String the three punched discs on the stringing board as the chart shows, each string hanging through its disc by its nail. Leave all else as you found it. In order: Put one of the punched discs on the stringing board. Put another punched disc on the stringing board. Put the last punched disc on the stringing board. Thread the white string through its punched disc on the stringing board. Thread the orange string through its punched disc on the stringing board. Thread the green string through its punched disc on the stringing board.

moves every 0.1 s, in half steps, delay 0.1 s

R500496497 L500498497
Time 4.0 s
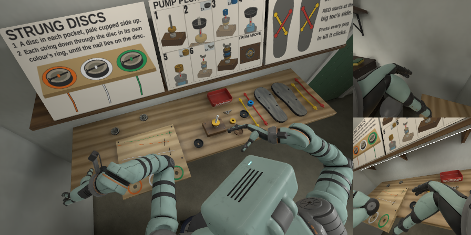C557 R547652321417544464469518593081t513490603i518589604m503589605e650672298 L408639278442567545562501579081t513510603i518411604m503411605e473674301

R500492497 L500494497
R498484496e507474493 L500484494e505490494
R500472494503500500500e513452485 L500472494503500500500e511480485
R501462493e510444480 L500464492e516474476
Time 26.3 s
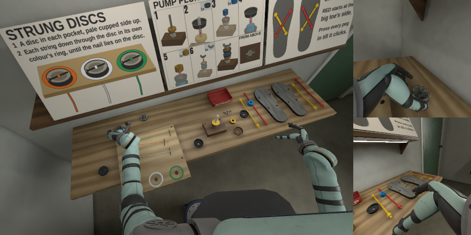C557 R611673341453564560579500562081t513490603i518589604m503590605e614662227 L404696357484564575598501520042t513498604i513424606m505463563e452654259

L498524518500500497500
L498524516
L500516508
L501508504
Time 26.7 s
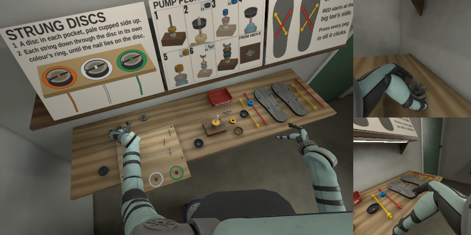C557 R611673341453564560579500562081t513490603i518589604m503590605e614662227 L403701360485565575598500520042t513498605i513424606m505463563e453652264

L500502500
L501500499
Li499499499
hold
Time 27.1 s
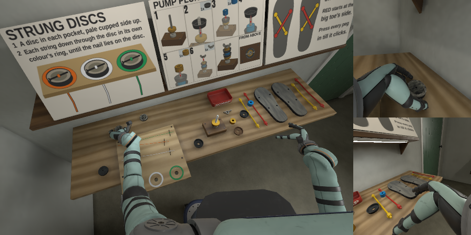C557 R611673340453564560579500562081t513490603i518589604m503590605e614662227 L403702361485564575598500520042t514498605i513423605m505463563e453651266

hold
L500496500
L500494500t499497500i499504500
Lt499495500i499507500
hold
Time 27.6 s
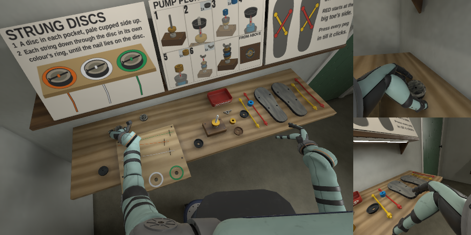C557 R611673341453564560579500562081t513490603i518589604m503590605e614662227 L403702361485565575598500520040t513497605i513425605m505463563e453651266

Lt500496500i500507500
Lt500497500i500506500
Lt500497500i500506500
Lt500497500i500505500
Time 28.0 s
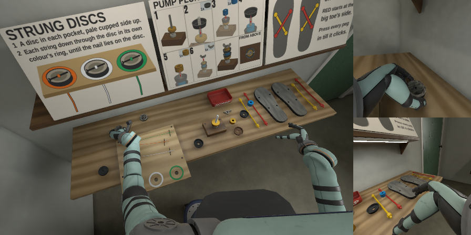C557 R611673341453564560579500562081t513490603i518589604m503590605e614662227 L403702361485565575598500520032t513492605i513433605m505463563e453651266

Lt500496500i500505500
Lt500496500i500505500
Lt500498500i500502500
L500494497t500494500i500506500m500500498
Lt500490499i501510499m500500497
L501494499t500489499i501510498
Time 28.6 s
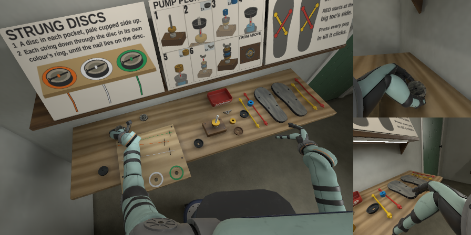C557 R611673341453564560579500562081t513490603i518589604m503590605e614662227 L403701361485565575598500520028t513490605i512436605m505463562e453651266

Lt501488499i502511498m500500497
Lt501492499i501507499
Lt500494499i500505499m500500497
hold
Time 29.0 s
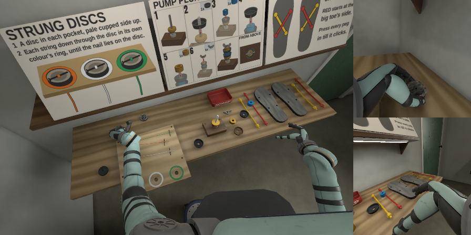C557 R611673341453564560579500562081t513490603i518589604m503590605e614662227 L403701361485565575598500520027t513490605i513437605m505463558e453652266

Lm500500498
L500476497t501494500i501506500
L501446496t501492500i501508499
L509434480t501491500i501509499m500499499
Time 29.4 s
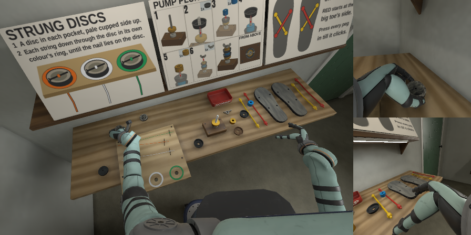C557 R610673341453564560579500562081t513490603i518589604m503590605e614662227 L403699361485565575598500520027t512490604i512436605m505463556e453652265

L519436459t501490499i501510498m500499498e498520443
L530456434t500489499i501511498e503526424
L536482414t500488499i501512498m500500498e515528410
L539496406501500501500e523524404
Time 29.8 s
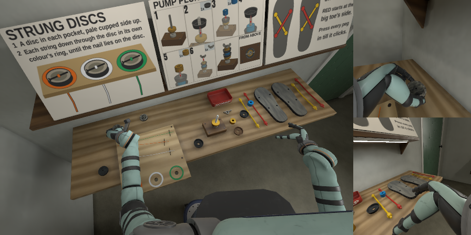C557 R610673341453564560579500562081t513490603i518589604m503590605e614662227 L407687353485565575598499520027t513489605i513437605m505462554e453656252

L542500403t501488498e528518403
L542500403e529510401
L540500404e529504404
L542500403e532496404
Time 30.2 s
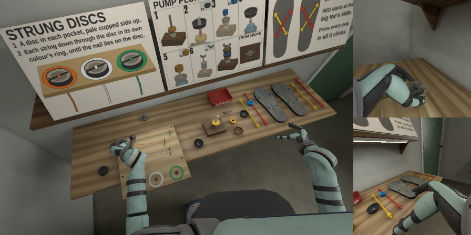C557 R611673340453564560579500562081t513490603i518589604m503590605e614662227 L417687332485564575598500520027t513489604i512437605m505463553e460660231

L542500406e535490404
L542500406e536482406
L542502403e536474406
L542502403e536466406
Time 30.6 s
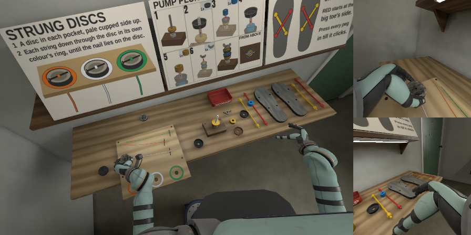C557 R611673340453564560579500562081t513490603i518589604m503590605e614662227 L426687311485564575598500520027t513489604i512437605m505463553e468658210

L542502406e537460410
L536510414e536460423
L530520428e532464441
L520528455e520478466
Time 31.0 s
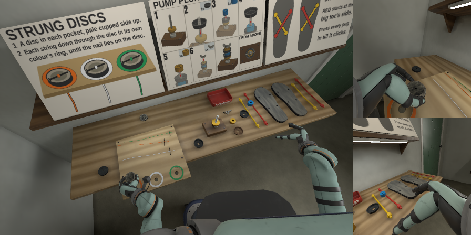C557 R611673340453564561579500562081t513490603i518589604m503590605e614662227 L436689288485564575598500520027t513489604i512437605m505463553e478648187

L510532482t500491500i501509499e509494492
L501526496t500494500i501506499
L500514500m500500501
Lm500500502
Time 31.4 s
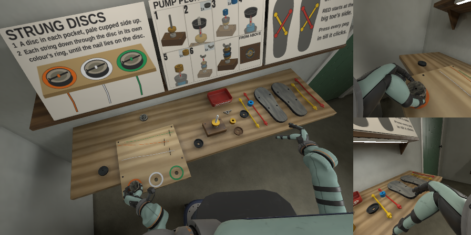C557 R611673340453564561579500562081t513490603i518589604m503590605e614662227 L438695284485564575598500520028t513490605i512437605m505463553e479647186

L500500500
Lm500500502
hold
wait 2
L500498503
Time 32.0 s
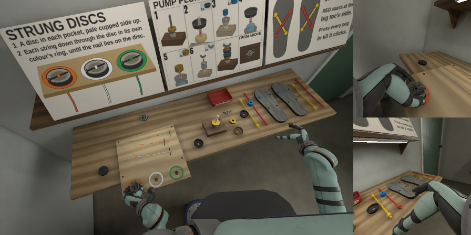C557 R611673340453564561579500562081t513490603i518589604m503590605e614662227 L438695284485564575598500520028t513490605i512437605m505463556e479647186

L499498504
hold
hold
L500502500
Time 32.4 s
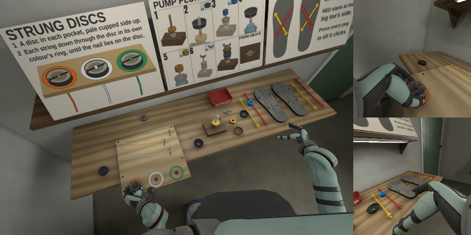C557 R611673340453564561579500562081t513490603i518589604m503590605e614662227 L438696285485564575598500520028t513490605i512437605m505463556e479648187

L499506501
L499504501
L500502500
hold
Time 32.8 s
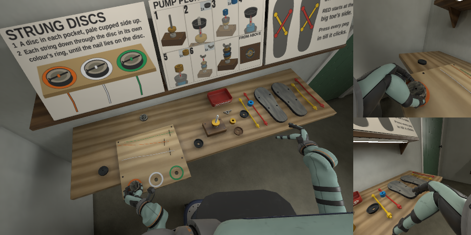C557 R611673340453564561579500562081t513490603i518589604m503590605e614662227 L438697285485564575598500520028t513490605i512437605m505463556e479648187

hold
Lt500495500i501504500
Lt500498500i500501500
Lt500501500i500499500
Lt500502500i500499500
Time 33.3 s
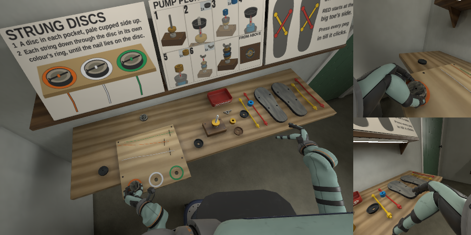C557 R611673340453564561579500562081t513490603i518589604m503590605e614662227 L438697285485564575598500520028t513490605i513436605m505463556e479648187

Lt500502500i500498500
Lt500503500i500498500
L499498501t500506500i500492500m500500501
Lt500506500i500489500m500501504
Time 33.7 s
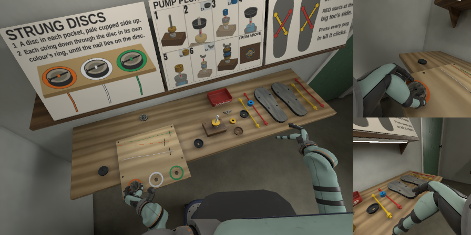C557 R611673340453564561579500562081t513490603i518589604m503590605e614662227 L438697285485564575598500520031t513492605i513434605m505463556e479648187

Lt500504500m500500504
Lt500500499i500497500m500500504
Lt500499500i500501500m500500503
hold
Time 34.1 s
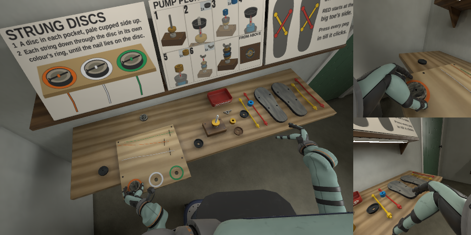C557 R611673340453564561579500562081t513490603i518589604m503590605e614662227 L438697285485564575598500520041t513497604i513424605m505463560e479648187

hold
L500472500m500500501
L501446507t500502500i500498500e496492493
L501448533500502500500e486508514
L501462561501506501500e478526541
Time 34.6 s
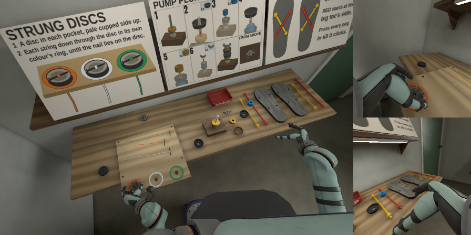C557 R611673340453564561579500562081t513490603i518589604m503590605e614662227 L438691285485564575598500520040t513497605i513425605m505463562e479647186

L499480582501508501500e474538562
L498494595500508500500e473542578
L496498599499510501500e472538586
L496496599499510501500e474530587
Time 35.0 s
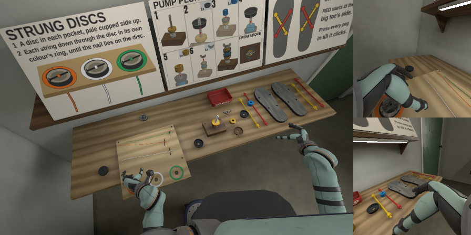C557 R611673340453564561579500562081t513490603i518589604m503590605e614662227 L437687302489564576599500515042t513498605i513423605m505463562e473655199

L498496598500508500500e474524587
L499496596500508500500e475520586
L499498596500510500500e477514587
L496498596500510500500e478506586
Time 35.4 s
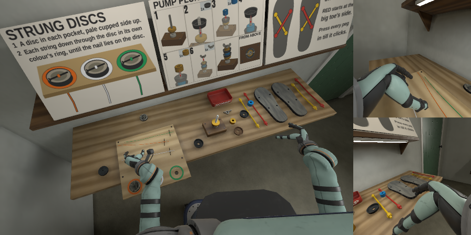C557 R611673340453564560579500562081t513490603i518589604m503590605e614662227 L436687324493564576600501508042t513498605i513423605m505463562e467661219

L498496595500510500500e479500588
L499496596499510499500e481496589
L499498596500510500500e482490590
L499498593501508499500e485484588
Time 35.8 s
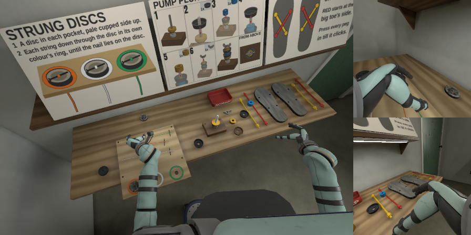C557 R611673340453564560579500562081t513490603i518589604m503590605e614662227 L435687346499565576600501500042t513498605i513423605m505463562e462661239

L499502588501508499500e489480583
L499508576500506500500e495480575
L501512552500504500500
L503512531
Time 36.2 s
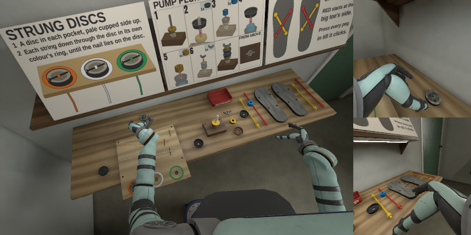C557 R611673341453564560579500562081t513490603i518589604m503590605e614662227 L435688367504564577600501495042t513498605i513423605m505463562e459657258

L501508513
L501504504
hold
hold
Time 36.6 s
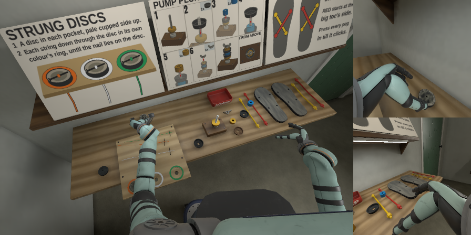C557 R611673341453564560579500562081t513490603i518589604m503590605e614662227 L435691371504564577600501494042t513498605i513423605m505463562e460656263

hold
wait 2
L500496494
hold
hold
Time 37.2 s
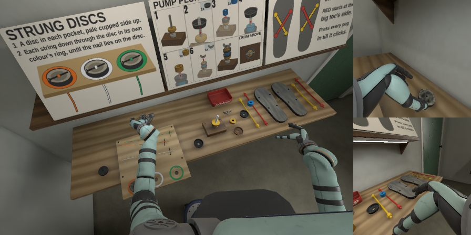C557 R611673341453564560579500562081t513490603i518589604m503590605e614662227 L435691371504564577600500494042t513498605i513423605m505463562e460656263

hold
L503512514
L504526530
L505532534
L505532531
